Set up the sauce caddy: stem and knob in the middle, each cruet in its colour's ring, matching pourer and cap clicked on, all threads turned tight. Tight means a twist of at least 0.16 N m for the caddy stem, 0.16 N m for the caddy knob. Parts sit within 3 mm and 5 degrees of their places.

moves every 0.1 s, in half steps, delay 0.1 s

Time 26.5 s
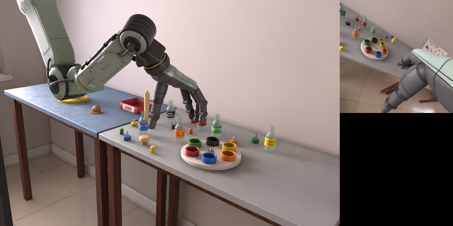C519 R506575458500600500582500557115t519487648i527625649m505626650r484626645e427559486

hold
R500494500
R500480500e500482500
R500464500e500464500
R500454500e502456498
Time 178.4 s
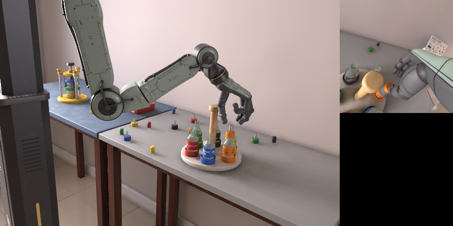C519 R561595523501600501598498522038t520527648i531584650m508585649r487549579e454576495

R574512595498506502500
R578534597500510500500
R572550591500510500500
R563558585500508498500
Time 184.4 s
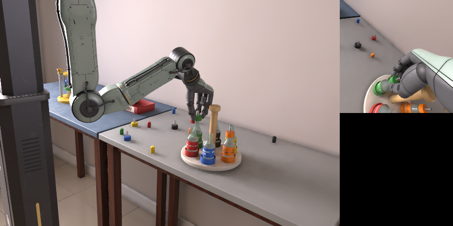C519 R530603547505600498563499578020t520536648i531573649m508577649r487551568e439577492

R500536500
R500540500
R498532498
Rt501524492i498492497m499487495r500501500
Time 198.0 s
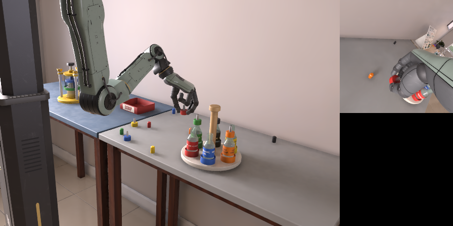C519 R517605572504600502598497479020t520536648i532574649m507577649r487551568e445576504

R483472377496538502500
R502478373498530502500
R523486380498520502500
R544494394496512502500
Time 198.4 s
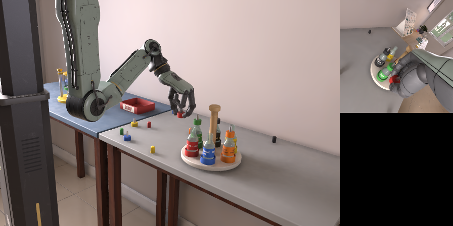C519 R515600545503600500590497456020t520536648i532574649m507577649r487551568e438577492

R549502417
R540508444498500500500
R528510469498498498500
R513506487
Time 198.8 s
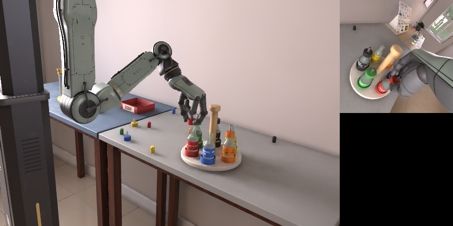C519 R525600529502600500588498453020t520536648i532574649m507577649r487551568e434577488

R502502496
hold
hold
R502506504492500503500
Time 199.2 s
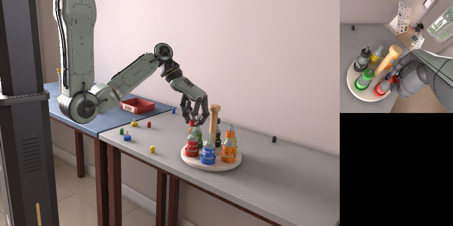C519 R525601528503600499588497453020t520536648i532574649m507577649r487551568e434577488

R503514506487500507500
R503522506491500505500
R500530502
R498536500
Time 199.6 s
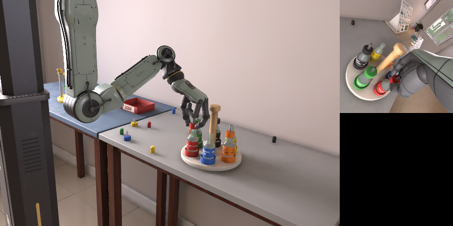C519 R526605529500600493589497454020t520536648i532574649m507577649r487551568e436577490

R498538498
R498534500
Rt503525491i497490496m501488495
R500512500t500508498i499497499m500496499
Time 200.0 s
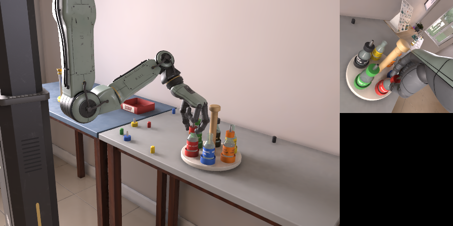C519 R526609529501600493588496454019t520537648i531572649m507577649r487551568e435577489

R498486498t498499500i500502501m500499500
R496484498t498498500i501502501m500499500
Rm500500499
R500496500t499500500i500502500
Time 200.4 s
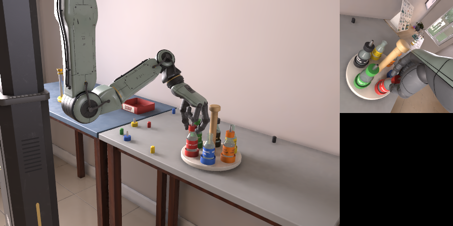C519 R526607529500600493589497454024t520534648i532574649m507579650r487551568e435577489

Rt499498500i500504500m500502500
Rt500494500i500508500m500506500r500499503
Rt500494500m501507500r500498507
Rt500497500i499505500m501504500r500497508
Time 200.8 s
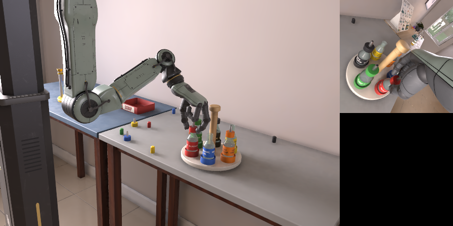C519 R526607529500600493589497454033t519530648i532580649m507583649r487551569e435577489

R500486500m501500500r500499507
R500462500m501498500r500499505
R498450502r500500503
R492452503500498500500r500500502
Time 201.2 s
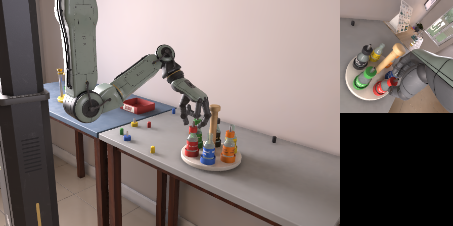C519 R526601529500600493589497454037t519528648i531584649m508584649r487548578e436577490

R473458511502494500500t500498500i500502500m500501500
R443466526504488500500
R421480546506482501500
R411500563506478501500
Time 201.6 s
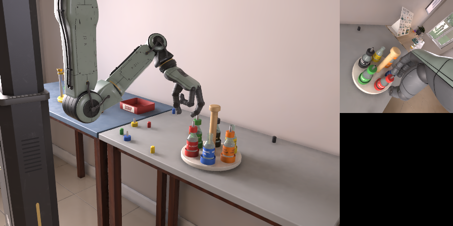C519 R517593533501600495592497460039t519527648i531585649m508585649r487548580e436577490

R412518571506476503500
R415536573506476505500
R416548569506478505500
R413554563504478502500
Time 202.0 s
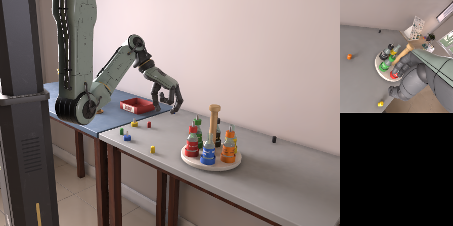C519 R500596547501600498597498474040t519526648i531586649m508585649r487548580e433577482

R409558556502478502500
R408562548502478502500
R407564544502478502500
R407564542502478504500
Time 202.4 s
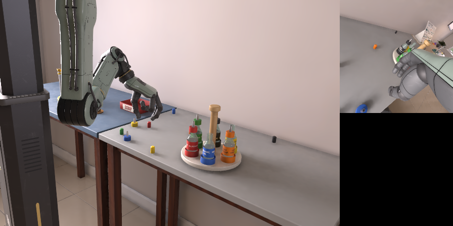C519 R478610560502600499600498493040t519526648i531586649m508585649r487548580e436576477

R411564536502480504500
R433554525502484504500
R458538515502490502500
R481520506
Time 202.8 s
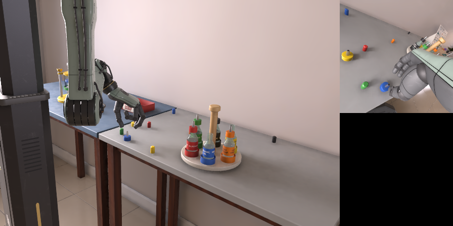C519 R461622567501600500600499506040t519526648i531586649m508585649r487548580e440576476

R496506502500498502500
hold
hold
R500518500500500502500
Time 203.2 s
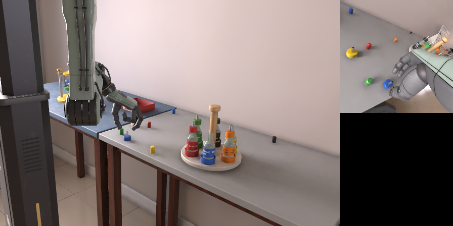C519 R459624568501600500600499507040t519526648i531586649m508585649r487548580e440576476

R500536500t501501500m500499500
R500542500t501504500i500497500m500496500
R500538500
R500530500502500500500t500503500i500497500m500496500
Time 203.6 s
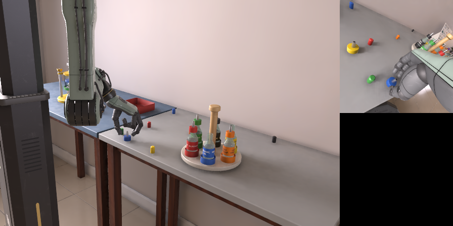C519 R459631568500600500600500507036t520529648i531584649m508583649r487548580e440576476

R500522500t500503500i500497500m500496500
R500512500i500497500m500496500
Rt500503500i500497500m500496500
Ri500497500m500496500
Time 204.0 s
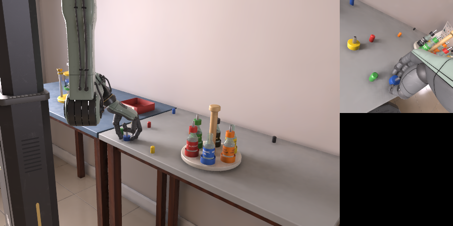C519 R459635568500600500600500507028t520532648i531580649m508578650r487548580e440576476

Rt500498500i500497500m500501500
Ri500497500m500501500
Ri500497500
Ri500497500
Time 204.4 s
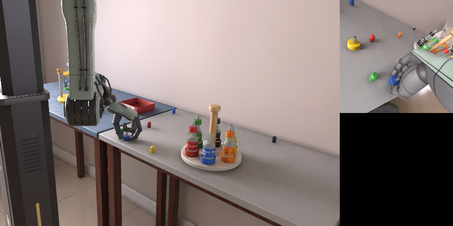C519 R459635568500600500600500507028t520530648i531577649m508578650r487548580e440576476

Ri500496500
hold
Ri500499500
Rt501510498i499498499m500496498r500500499
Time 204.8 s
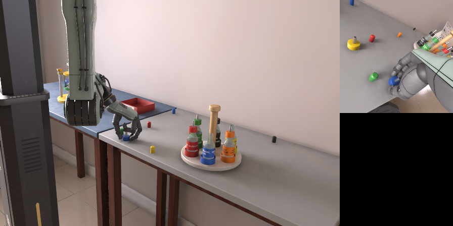C519 R459635568500600500600500507027t520529648i531573650m508578650r487548580e440576476

Rt501518496i499494498m499492497r500500496
hold
R500498500t501517496i499490497m499492498r500500496
R502486500t502520494i498488496m500491496r500500497
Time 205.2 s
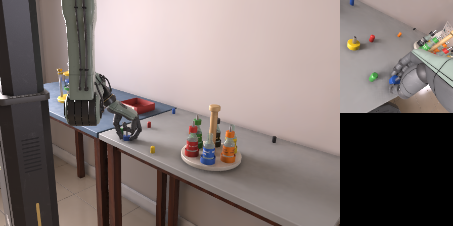C519 R459635568500600500600500507022t520534648i531574650m508576649r487549576e440576476

R504474498t502521494m500490496r500500497
R523464494500504500500t502523493i498487496m500489496r500501497
R545454489500508498500r500501497
R570444482498510496500t502525493i498486496m500488496r500501497
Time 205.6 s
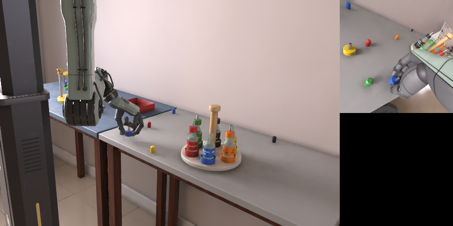C519 R463629567500600501600500505021t519534648i531573650m508575649r487549572e440576475

R589434474498514496500t503525492r500501497
R596430466500516496500t503529490i497485494m499487494
R595432460500514496500t504532488i496483493m499485493r500501498
R592434452498514496500t504534488i496482493m499484493r500501499
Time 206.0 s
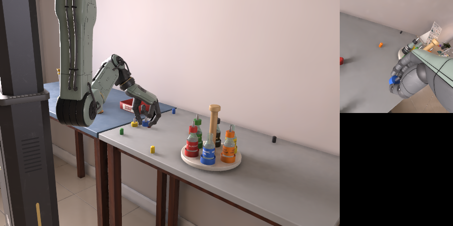C519 R483614561501600501600499495020t519534648i531572650m508575649r487550569e435576475

R589436445498512496500
R579442438500510498500
R574448434500510498500
R568454433
